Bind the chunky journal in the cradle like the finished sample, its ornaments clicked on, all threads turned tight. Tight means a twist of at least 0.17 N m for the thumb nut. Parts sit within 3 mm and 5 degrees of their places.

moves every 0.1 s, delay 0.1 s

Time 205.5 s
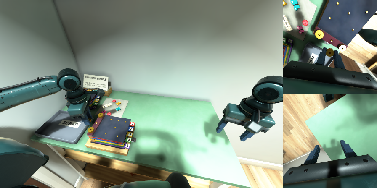C538 R585598309500600500410500543068e628536248 L440602329500600501512501401024e378552286

L519503503
L515505502
L508506501
L503506501
L500506500
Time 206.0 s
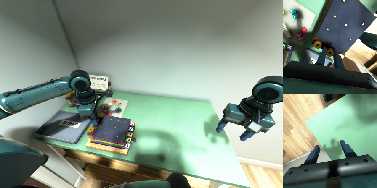C538 R585598309500600500410500543068e627536248 L447604330500600500512500401024e382558293

L500506500500504499500
L500504500500524499500
L499503499500546500500
L499502499500557500500
L499502499500559500500
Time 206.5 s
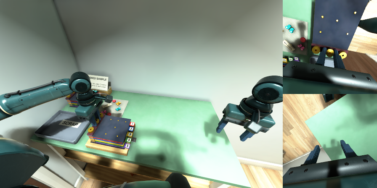C538 R585598309500600500410500543068e627536248 L447606330500600500458500409023e382558292

L500500499500559499500
L499500499500559499500e499495499
L499500499500558500500
L500500499500558500500
L500500499499559500500
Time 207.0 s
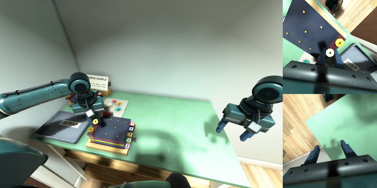C538 R585598309500600500410500543068e627536248 L447606330500600501401500483023e382557292

L499500500499560500500
L499501500500559499500
L499501500500559499500
L499501500500559500500
L499501500500559500500
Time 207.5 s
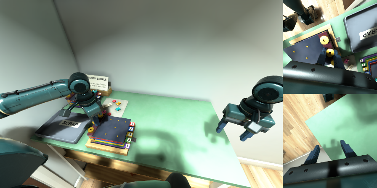C538 R585598309500600500410500543068e627536248 L446606330500600500448500585023e381557292

L499501501500559500500
L499501501500559500500e500496501
L499501501499559500500
L500501501499559499500
L500501501500559499500
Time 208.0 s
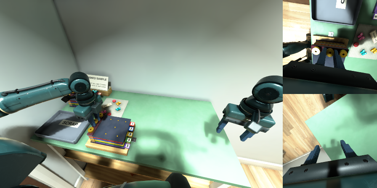C538 R585598309500600500410500543068e627536248 L446605330500600500541500591023e381555292

L500501501500559499500
L500501501500559500500
L500501501500559500500
L500501501500559499500
L501501500500558499500
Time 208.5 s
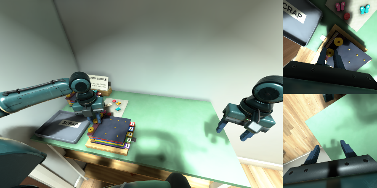C538 R585598309500600500410500543068e627536248 L447605330500600500600500496023e382556293

L501501500500558499500
L501501500500555500500
L500501500500535500500
L500501500500514500500
hold
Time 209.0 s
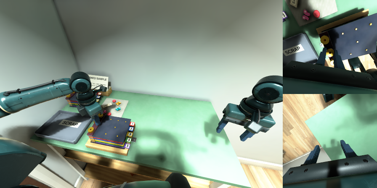C538 R585598309500600500410500543068e627536248 L447605330500600500571500430023e382556293

hold
L499500500500497500506
L499499499500491500500
L499499499500472500500e499496499
L500499499500454500500
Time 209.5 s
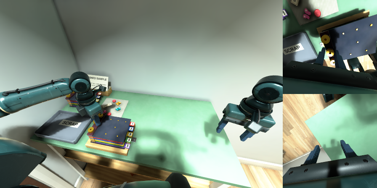C538 R585598309500600500410500543068e628536248 L447605330500600500577500436029e382556292

L500499500500444501500
L500500500500442501500
L500500500500441501500
L500500500500441501500
L500500500501442501500
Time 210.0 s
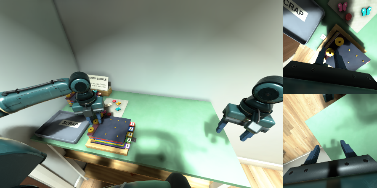C538 R585598309500600500410500543068e628536248 L447605330500600500590500543029e382556292

L500500500501442501500
L500500500500442500500
L500500500500441500500
L500500500500441500500e500497500
L500500500500442501500
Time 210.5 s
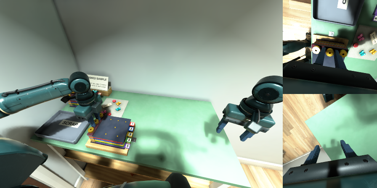C538 R585598309500600500410500543068e628536248 L446605330500600500516500599029e382556292

L500500501500442501500
L500501500500441500500
L500500500500442500500
L500500500500442501500
L500500500500442501500
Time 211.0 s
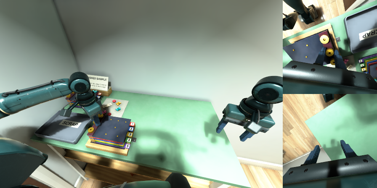C538 R585598309500600500410500543068e628536248 L446605330500600500422500562029e382556292

L500500500500442500500
L500500500500441500500
L500500500500441500500
L500500500500442501500e500498501
L500500500500442501500
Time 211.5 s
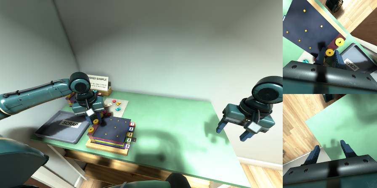C538 R585598309500600500410500543068e628536248 L446606330500600500408500461029e382557292

L500500500500442500500
L500500500500441500500
L500500500500442501500
L500500500500446501491
L500500500500463500500
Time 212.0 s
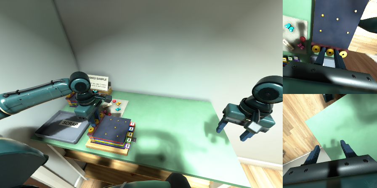C538 R585598309500600500410500543068e627536248 L446605330500600500498500400028e382558292

L500500500500487500500
L500500500500519500500
L500500500500545500500
L500500500500557499500
L500500500500559499500
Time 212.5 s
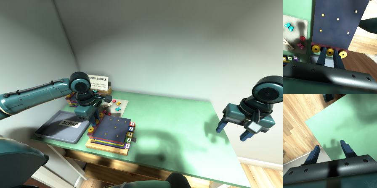C538 R585598309500600500410500543068e627536248 L446605330500600500470500405023e382558292

L500500500500559499500
L500500499500559500500
L500500499500560500500e499497500
L500500499500560499500
L500500500500559499500
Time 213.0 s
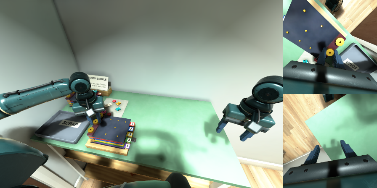C538 R585598309500600500410500543068e627536248 L446605330500600500402500482023e382557292

L500500500500558500500
L500500500500559500500
L499500500500560500500
L499500500500559499500
L499500500499558500500
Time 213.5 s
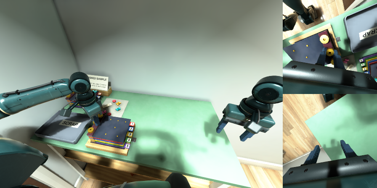C538 R585598309500600500410500543068e627536248 L447605330500600500447500585023e382557292

L500500500500559500500
L500500500500559500500e498495500
L500500500500559499500
L499500501500559499500
L499500501500560499500
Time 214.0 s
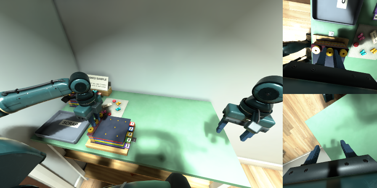C538 R585598309500600500410500543068e627536248 L447605330500600500540500592023e382555292

L500500501500559500500
L500500501500558500500
L500500501500558499500
L500500501500559499500
L500500501500559499500
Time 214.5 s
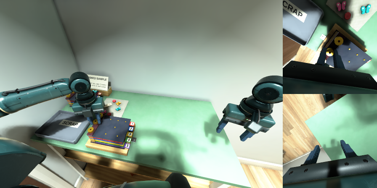C538 R585598309500600500410500543068e627536248 L446605330500600500600500508023e382555292

L500500501500559499500
L500500501501555499500
L500500501501535499500
L500500501500513500500
hold
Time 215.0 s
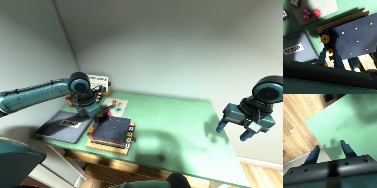C538 R585598309500600500410500543068e628536248 L446605330500600500572500430023e381555292

hold
L500500501500497500506
L500500501500492500500
L501500500500473500500
L501500499500453500500
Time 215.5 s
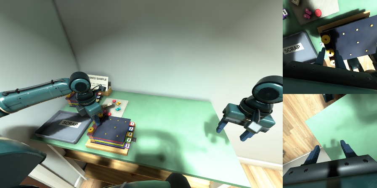C538 R585598309500600500410500543068e627536248 L446605330500600500578500437029e382555292

L500500499500444500500e499497499
L500500500500442501500
L500500500500442501500
L500500500500442501500
L500500500500442501500
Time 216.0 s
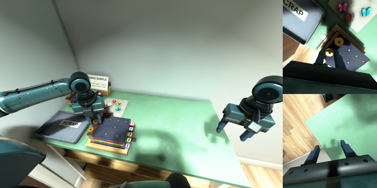C538 R585598309500600500410500543068e627536248 L446606330500600500594500534029e382555292

L500500500500442501500
L500500500500442501500
L500500500500442500500
L500500500501442500500
L500500500500442501500
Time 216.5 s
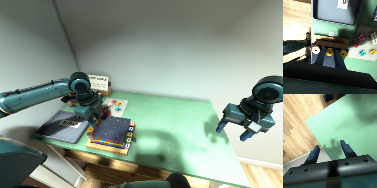C538 R585598309500600500410500543068e627536248 L446605330501600500516500599029e382556292

L500500500500442501500e500497501
L500501500500442501500
L500500500500441500500
L500500500500442500500
L500500500500442501500
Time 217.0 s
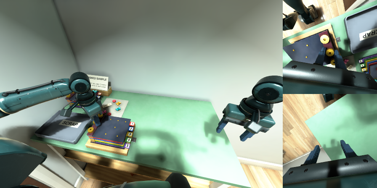C538 R585598309500600500410500543068e627536248 L447606330500600500421500562029e382556292

L500500500500442501500
L500500500500442500500
L500500500500442500500
L500500500500442501500
L500500500500442501500
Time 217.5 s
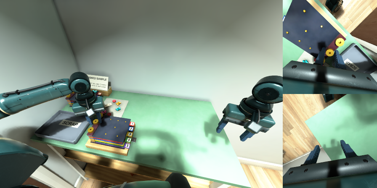C538 R585598309500600500410500543068e628536248 L446606330500600500408500462029e382557292

L500500500500442500500
L500500500500442500500
L500500500500442501500
L500500500500445501491e499497500
L500500500500463501500
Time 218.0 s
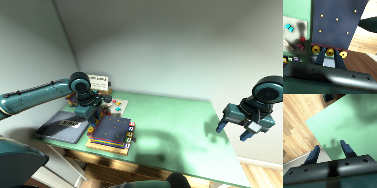C538 R585598309500600500410500543068e628536248 L447606330500600500488500401029e382558292

L500499500501487500500
L500500500500519499500
L500500500500545499500
L500500500500556500500
L500500500500558500500
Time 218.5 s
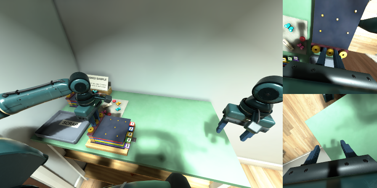C538 R585598309500600500410500543068e627536248 L446606330500600500459500409023e382557292

L500500500500559499500
L500500500500560499500
L500500500500559500500
L500500500500559500500
L500500500500559499500
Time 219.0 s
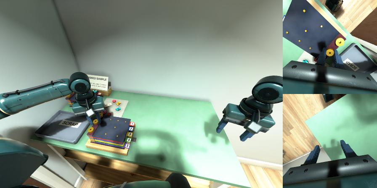C538 R585598309500600500410500543068e627536248 L446606330500600500402500482023e382557292

L500500500500559499500
L500500500500559500500
L500500500500560500500
L500500500500559500500
L500500500500559500500e500496501
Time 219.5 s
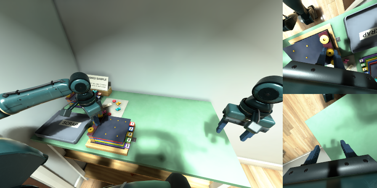C538 R585598309500600500410500543068e627536248 L446606330500600500438500579023e382557292

L500500500500559499500
L500500500500559499500
L500500500500559500500
L500500500500559500500
L500500500500559500500
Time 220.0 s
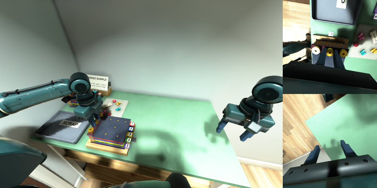C538 R585598309500600500410500543068e628536248 L447606330500600500540500592023e382556292

L500500500500559499500
L500500500500560499500
L500500500500559500500
L500500500500559500500
L500500500500559499500
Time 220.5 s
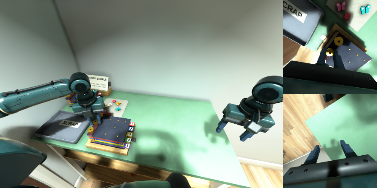C538 R585598309500600500410500543068e628536248 L446606330500600500600500508023e382556292

L500500500500559499500
L500500500500556500500
L500500500500535500500e500496501
L500500500500513500500
hold
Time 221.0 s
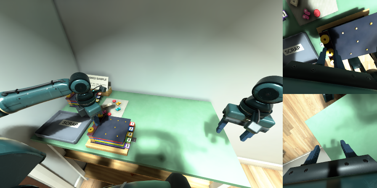C538 R585598309500600500410500543068e628536248 L446606330500600500572500430023e382555292

hold
L500500500500498500506
L500500500500492500500
L500500500500473500500
L500500500500454500500
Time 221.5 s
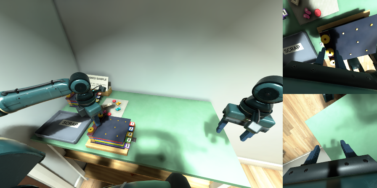C538 R585598309500600500410500543068e627536248 L446606330500600500578500437029e381555292

L500500500500445500500
L500500500500443501500
L500500500500443501500
L500500501500442500500
L500500500500443500500
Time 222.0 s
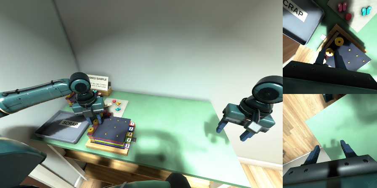C538 R585598309500600500410500543068e627536248 L446606330500600500595500532029e382556292

L500500500500443501500
L500500500500443501500
L500500500500443501500
L500500500500442500500e500498500
L500500500500443500500
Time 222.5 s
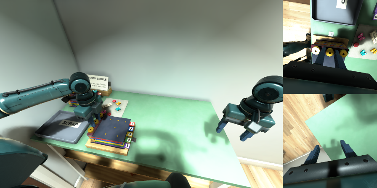C538 R585598309500600500410500543068e628536248 L446606330500600500520500598029e382556292

L500500500500443501500
L500500500500443501500
L500500500500443500500
L500500500500442500500
L500500500500442501500
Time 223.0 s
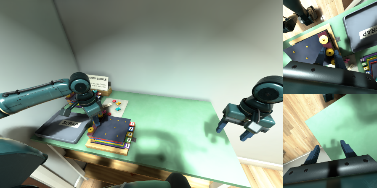C538 R585598309500600500410500543068e627536248 L446606330500600500425500566029e382556292

L500500500500443501500
L500500500500443500500
L500500500500443500500e500498500
L500500500500443500500
L500500500500442501500
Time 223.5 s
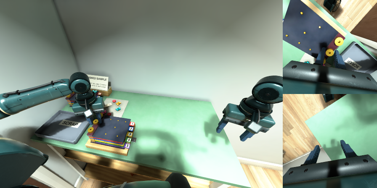C538 R585598309500600500410500543068e628536248 L446606330500600500405500468029e382557292

L500500500500443501500
L500500500500442501500
L500500500500443500500
L500500500500446500491
L500500500500464500500
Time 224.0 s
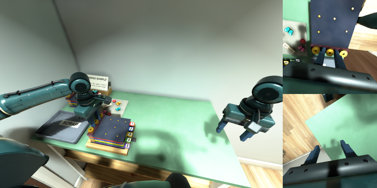C538 R585598309500600500410500543068e627536248 L446606330500600500480500402029e382558292

L500500500500487500500
L500500500500519500500
L500500500500544500500
L500500500500556500500e499495501
L500500500500558499500
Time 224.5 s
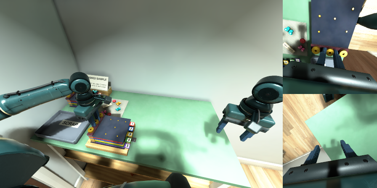C538 R585598309500600500410500543068e628536248 L446606330500600500462500408023e382558292

L500500500500558499500
L500500500500558499500
L500500500500558500500
L500500500500558499500
L500500499500559499500
